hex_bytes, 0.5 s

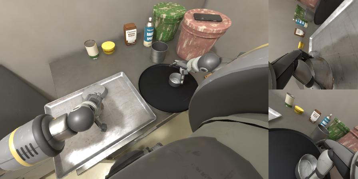R 234 479 421, -10 99 1, -27 -4 96, 81, tips 13 -25 95, 18 103 97, 3 104 96, -11 104 94, -24 98 78. L -187 486 223, -40 90 14, -30 1 -95, 81, tips 13 12 102, 18 -84 106, 3 -87 105, -10 -87 102, -23 -82 89. Camera 563, 0 83 55, 100 0 0

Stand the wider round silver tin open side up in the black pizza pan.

CA080C6AC6D6BD86790188017F27F18038117F480080080080080F7F17F78147E467D7A669E727C0B5D82567FB7E98047FB81880380C8258077F980F80680180B80C
